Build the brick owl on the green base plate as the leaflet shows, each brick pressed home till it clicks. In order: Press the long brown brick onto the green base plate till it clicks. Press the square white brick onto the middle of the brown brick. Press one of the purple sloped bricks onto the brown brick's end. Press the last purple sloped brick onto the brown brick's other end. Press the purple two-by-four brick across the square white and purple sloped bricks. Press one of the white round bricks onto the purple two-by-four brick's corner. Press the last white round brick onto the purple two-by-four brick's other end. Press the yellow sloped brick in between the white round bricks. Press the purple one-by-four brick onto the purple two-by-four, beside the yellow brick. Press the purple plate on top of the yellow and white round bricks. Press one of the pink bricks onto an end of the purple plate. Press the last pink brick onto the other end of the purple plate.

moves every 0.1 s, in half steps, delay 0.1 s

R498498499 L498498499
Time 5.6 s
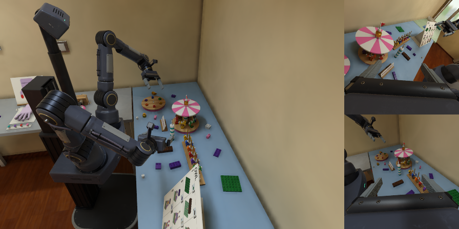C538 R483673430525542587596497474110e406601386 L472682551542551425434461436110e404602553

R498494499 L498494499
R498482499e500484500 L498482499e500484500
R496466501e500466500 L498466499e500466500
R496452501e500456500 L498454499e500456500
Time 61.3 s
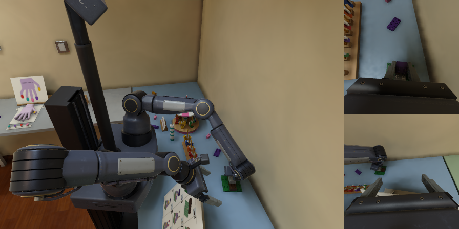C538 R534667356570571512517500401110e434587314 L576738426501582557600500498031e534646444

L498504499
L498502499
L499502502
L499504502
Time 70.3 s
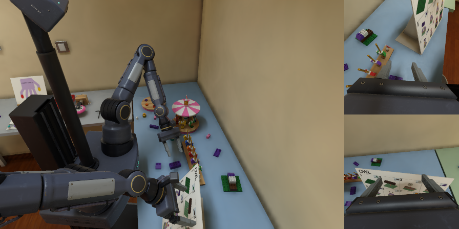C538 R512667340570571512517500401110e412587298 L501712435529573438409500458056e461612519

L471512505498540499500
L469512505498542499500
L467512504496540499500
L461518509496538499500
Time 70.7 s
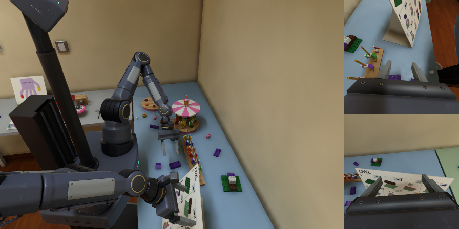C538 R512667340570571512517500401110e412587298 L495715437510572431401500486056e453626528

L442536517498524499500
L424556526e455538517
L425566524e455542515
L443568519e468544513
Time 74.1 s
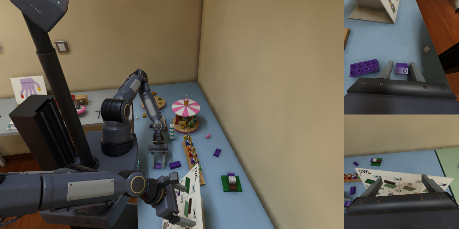C538 R512667339570571512517500401110e412587298 L478746442500571430400500500041e447654534

hold
hold
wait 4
L500468500
R499500502 L501434498
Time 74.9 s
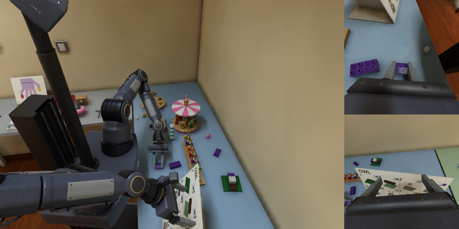C538 R512667339570571512517500401110e411587298 L478746442500571430400500500031e447654534

L508406496
L518394491e485420495
L534394486
L551402479
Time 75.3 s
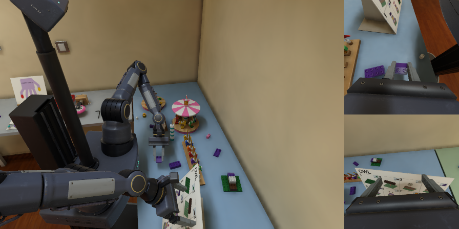C538 R512667340570571512517500401110e412586299 L480729441500571430400500500031e446639533

R498498499 L573414471498502499500
L587430465e557478479
L599446461e570496479
L603460460e578506475
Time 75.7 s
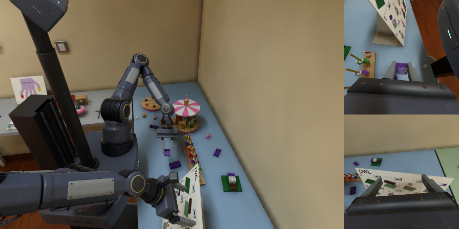C538 R512667340570571512517500401110e412587298 L493712436499571430400499501031e453629529

L606472459
L606482459
L608488459e585524458
L606494459500500500500e582530455
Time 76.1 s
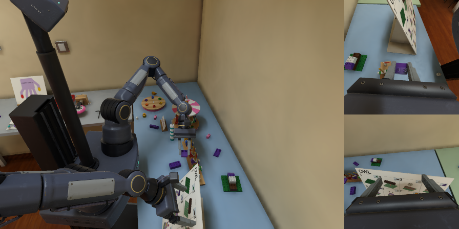C538 R512667340570571512517500401110e412587298 L516705427498571429400499502031e471630522

L608500459e579536452
L608504459501500498500
L605508461
L603512460501500498500
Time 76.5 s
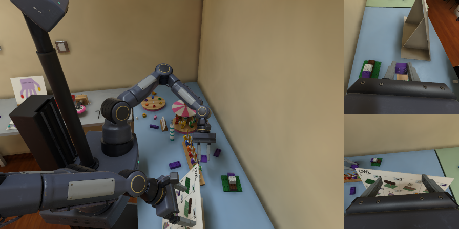C538 R512667340570571512517500401110e412587298 L539705419498571429400499502031e487638512

L606522459e568552427
L603530462
L598546464501500498500
L588558470
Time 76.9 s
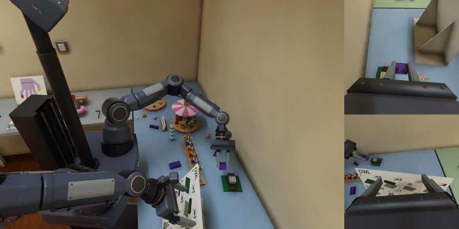C538 R512667339570571512517500401110e412587298 L561710410497571429400499503031e502647497

L560572477
L535578488501500498500
L516568497
L504554501
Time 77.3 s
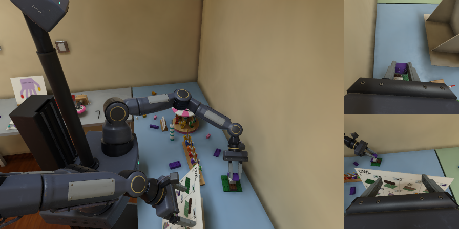C538 R512667339570571512517500401110e411587298 L574724405497571430400499503031e509659481

L497536501e501532490
L497520501
L499510502
hold
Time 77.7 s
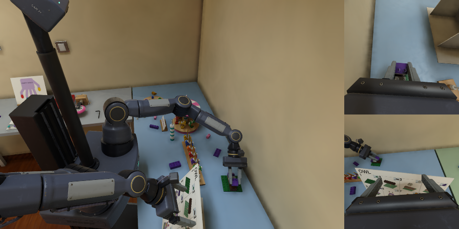C538 R512667339570571512517500401110e411587298 L575733405497571430400500503031e509666478

hold
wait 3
R497498501 L496498501
hold
hold
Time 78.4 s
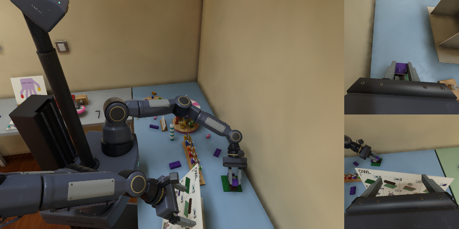C538 R512667339570571512517500401110e411587298 L575733405498571430400500503031e509666478

hold
R496498501
hold
hold
hold
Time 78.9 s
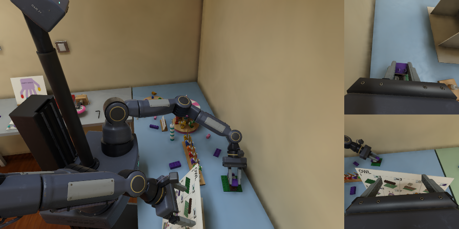C538 R512667339570571512517500401110e411587298 L575733405498571430400500503031e509666479

L499502502
L499504504498502499500
L499510502
L499516502
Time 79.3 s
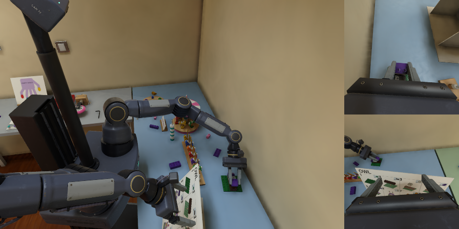C538 R511667340570571512517500401110e411587298 L575734405497571429400500504031e509667478

L497520501
L497518501
L497512501
L499506504
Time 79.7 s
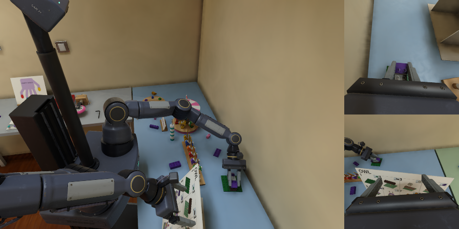C538 R511667340570571512517500401110e411587298 L575738405497570429400500504031e509669477

L499502504
L497502501
L498502499
L497504501
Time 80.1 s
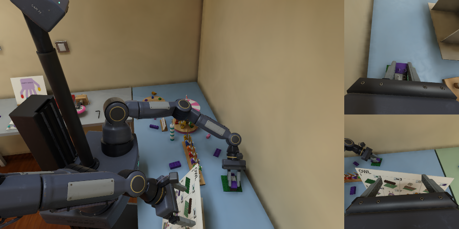C538 R511667340570571512517500401110e411587298 L575739406497570429400500504031e509670477

L497506501
L497508501502500501500
L497514501
L497518501
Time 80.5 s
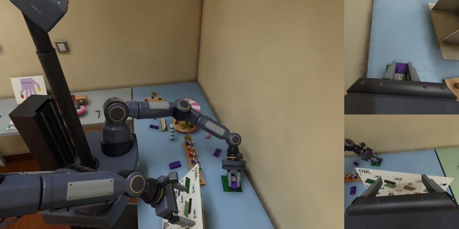C538 R511667339570571512517500401110e411587298 L575739406497570429400500504031e509671476

hold
L497514501
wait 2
L497506501
L497502501500500500513
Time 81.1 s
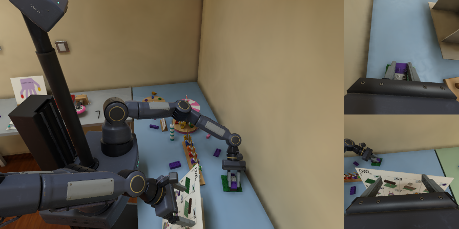C538 R511667339570571512517500401110e412587298 L575740406497570429400500504031e509671475

R499498502 L497500501
hold
hold
hold
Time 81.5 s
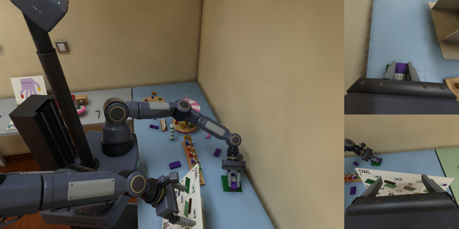C538 R512667340570571512517500401110e412587298 L575740406497570429400500504031e509671476

L498498499
hold
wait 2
L497468501
L497436501
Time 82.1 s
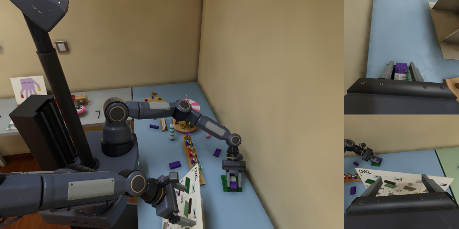C538 R512667340570571512517500401110e411587298 L575740406497571429400500504044e509671476

L493408502503496499500e496438539
L485398499504492499540e495426542
L471394499504490499540e488416551
L453398497504492499540e477410551
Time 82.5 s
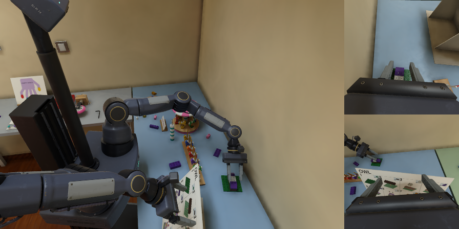C538 R512667340570571512517500401110e411587298 L574724406499572430400500501044e509659483

L428420496504492501540e468416555
L409440496504490501540e462418553
L394468495504490501527e457424549
L385484496504492501500e459428537
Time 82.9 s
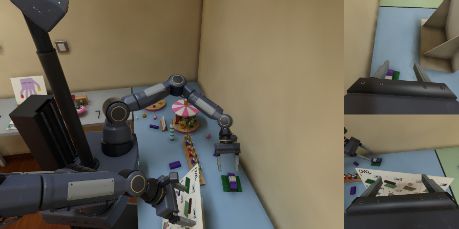C538 R512667340570571512517500401110e411587298 L561707405504574433400500494075e502640494

L385496505504492501500e455434534
L385498517504492501500
L390500534504492501500
L394500548504492501500
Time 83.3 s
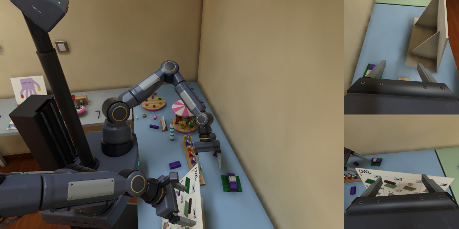C538 R512667340570571512517500401110e411587298 L538705406509576436401500487088e493625502

L405500566504492501500e428452542
L418500577504492501500e421468550
L427504588504492501500
L432512594504492501500
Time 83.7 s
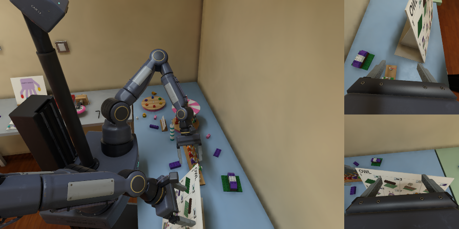C538 R512667340570571512517500401110e411587298 L518705419513578439402500480088e478614510

L441530590503492503500
L449550580503490503500
L461574563506492502500
L470590547506492502500
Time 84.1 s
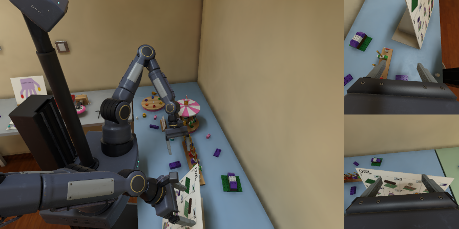C538 R511666340570571512517500401110e412587298 L506711437516580441403500474088e461613519

L483592528504492501500
L491584516504494501500
L496568505504496501500
L497554501
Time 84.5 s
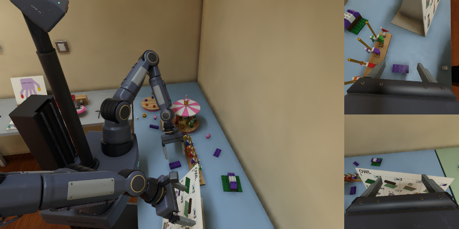C538 R512666340570571512517500401110e412587298 L502729444518581444405500469088e467622521

L498528499
hold
hold
hold
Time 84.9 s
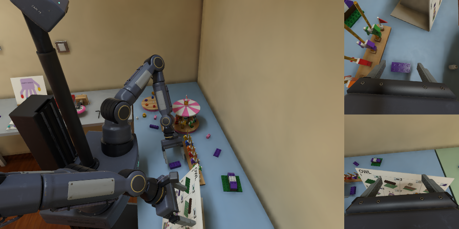C538 R512667340570571512517500401110e412587298 L502737444518582445405499468088e473626519

hold
L497500501
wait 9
L501514498
L501530498
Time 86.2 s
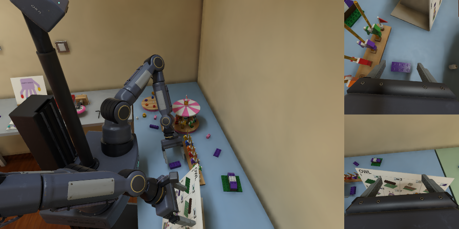C538 R512667340570571512517500401110e412587298 L502737445518582445405499468088e473626519

L499540497
L498536499501500498500
L498528499
L497520501
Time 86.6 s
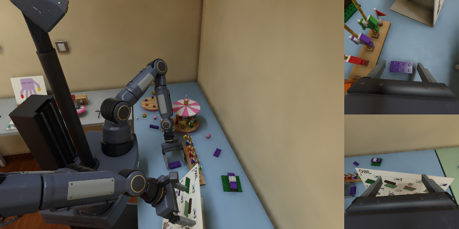C538 R512667340570571512517500401110e412587298 L502744444518582445405500468088e477632519

hold
L497502501
hold
L498500499500500500460
L498500499500500500460
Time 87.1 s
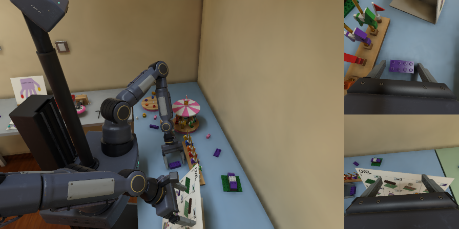C538 R512667340570571512517500401110e412587298 L502747444519582446405500468088e478634519

L498498499500500500460
hold
L498498499500500500460
L498500499500500500460
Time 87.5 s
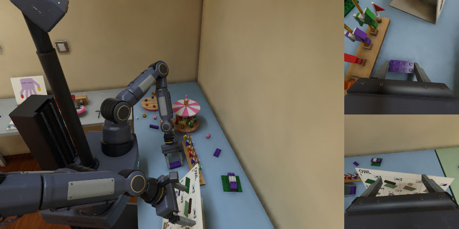C538 R512667340570571512517500401110e412587298 L502747444519582446405500468063e478634518

L498500499500500500490
L498500499500500500490
L498500499500500500490
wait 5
L498470499500498500500
L500438500500494500500
L504414501500482500500
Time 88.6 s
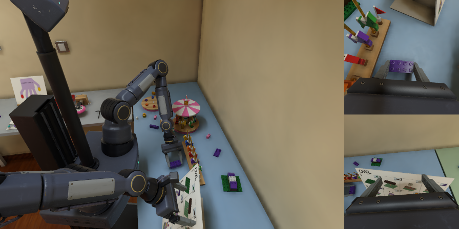C538 R512667340570571512517500401110e412587298 L502743444519582446406500467063e478632518

L509406499498470499500e480394464
L514402496498464499500e481386448
L519404494500462500500e475390441
L528404492500460500500e467394434
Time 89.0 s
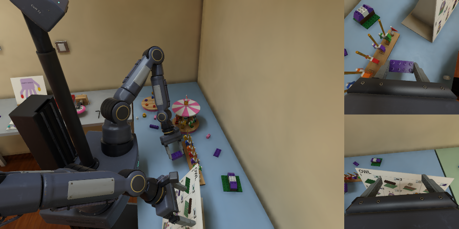C538 R512667340570571512517500401110e412587298 L504724444530582451415500448063e473611512

L537410489501462498500
L550418483501462498500
L560426477500462500500
L572442473500462500500
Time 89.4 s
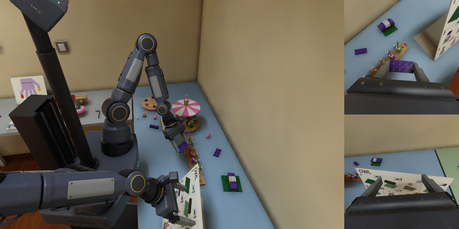C538 R512666340570571512517500401110e412586298 L513706441543582462433500426063e467590496

L581458470500462500500e519464409
L586474467501462498500e533478404
L586486467501462498500e540488395
L587494465501462498500e543494381
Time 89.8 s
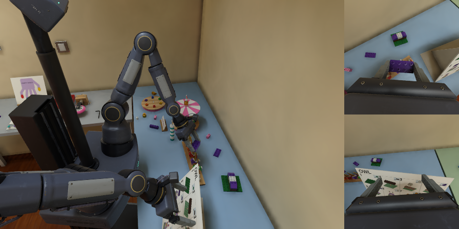C538 R512667340570571512517500401110e412587298 L530698435551582474455500410063e470582477

L586498467500462500500e538500371
L586500467500462500500
L587500465501462498500
L590506462501468498500
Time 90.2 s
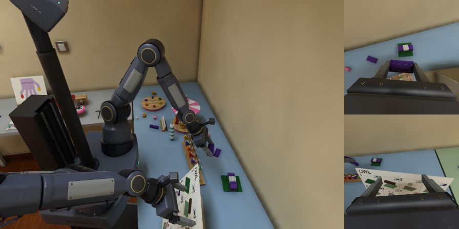C538 R512667340570571512517500401110e412587298 L549698428556582489481500402063e478582451

L593516461501476498500
L590536462501486498500
L579554465
L561576475
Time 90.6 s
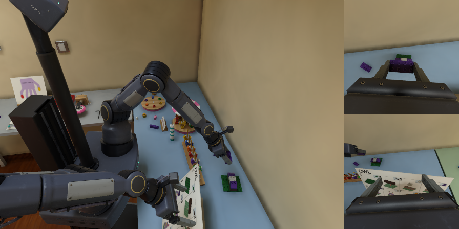C538 R512667339570571512517500401110e411587298 L568703420558582498496501400063e483593421

L545592483
L526594492
L511584497
L501570503
